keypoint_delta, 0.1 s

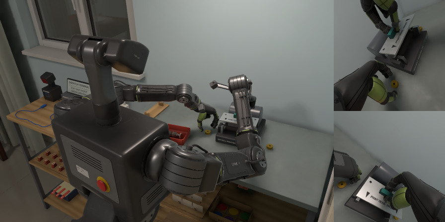R 265 687 1080, 1 100 0, 47 -1 88, 8, tips 15 35 124, 25 57 126, 9 58 125, -10 40 60, -19 35 60. L 134 774 1133, 0 100 0, -89 0 -46, 45, tips 15 -16 124, 24 -77 125, 6 -77 125, -10 -40 66, -22 -39 60. Base. Camera 814, -3 51 86, 100 6 0

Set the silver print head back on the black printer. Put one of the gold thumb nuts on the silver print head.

R498503501504499507496500493t503529487i497486495m497485492r500500499l501501500 L500500500500500500500500501t500500500i500500500m500500500r500500500l500500500 B500500500
